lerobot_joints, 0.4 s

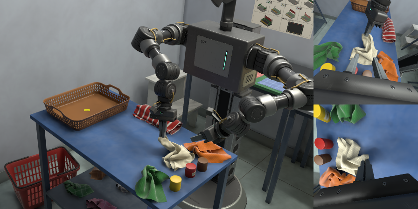R joints 100 -7 -111 78 -60 7 -24, 558 69 96, 15 16 -98, 37 -93 -10, 2. L joints 96 55 -105 93 -42 39 53, 550 249 169, 0 -77 -64, -100 1 0, 40. Torso joints 702. Base. Camera 1591 918 947, -67 -58 -47, -68 73 7
{"right_j1.pos": 100.2, "right_j2.pos": -6.6, "right_j3.pos": -111.5, "right_j4.pos": 77.8, "right_j5.pos": -59.9, "right_j6.pos": 6.8, "right_j7.pos": -24.1, "right_grip.pos": 2, "left_j1.pos": 95.9, "left_j2.pos": 54.7, "left_j3.pos": -105.1, "left_j4.pos": 93.2, "left_j5.pos": -41.7, "left_j6.pos": 39.4, "left_j7.pos": 52.8, "left_grip.pos": 37, "t1.pos": 702.4, "forward.pos": 0.0, "left.pos": 0.0, "turn_left.pos": 0.0}

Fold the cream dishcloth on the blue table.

{"right_j1.pos": 105.6, "right_j2.pos": 3.7, "right_j3.pos": -104.8, "right_j4.pos": 90.7, "right_j5.pos": -60.0, "right_j6.pos": 5.7, "right_j7.pos": -20.5, "right_grip.pos": 0, "left_j1.pos": 95.9, "left_j2.pos": 54.7, "left_j3.pos": -105.1, "left_j4.pos": 93.3, "left_j5.pos": -41.7, "left_j6.pos": 39.3, "left_j7.pos": 52.8, "left_grip.pos": 37, "t1.pos": 702.4, "forward.pos": 0.2, "left.pos": 0.0, "turn_left.pos": 0.0}
